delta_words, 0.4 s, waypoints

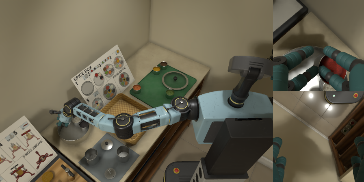R 733 906 893, 0 100 0, -100 0 -1, 112, tips 19 -66 131, 19 66 131, -19 66 131, -19 -66 131. L -440 1058 712, -51 85 14, -8 -21 97, 14, tips 19 15 131, 19 -15 131, -19 -7 129, -19 7 129. Base. Camera 1986, 0 74 67, 100 0 0

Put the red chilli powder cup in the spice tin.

R right 0 tipaway 0t500500500i500500500m500500500r500500500 L left 1 down 44 tipaway 0 open 1t500499500i500500500m500512495r500488494 B500500500
